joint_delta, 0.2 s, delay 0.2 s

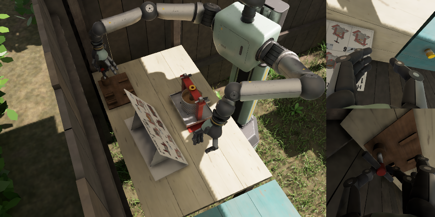R joints 107 36 -136 34 -70 46 -42, 678 -510 135, 14 15 -98, -70 71 1, 16, tips 0 -17 144, 23 83 143, 0 17 146, -23 83 143. L joints 132 48 -125 106 -64 6 52, 620 287 223, 41 -2 -91, 7 100 0, 43, tips 0 31 145, 23 -29 146, 0 -29 146, -23 -29 146. Torso joints 663. Base. Camera 1123 673 1366, -35 -47 -81, -77 64 -4

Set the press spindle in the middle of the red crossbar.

R512492484493490516494485t500531482i500496502m500456470r500499501 L500501500501500500500501t500500500i500500500m500500500r500500500 B500500500
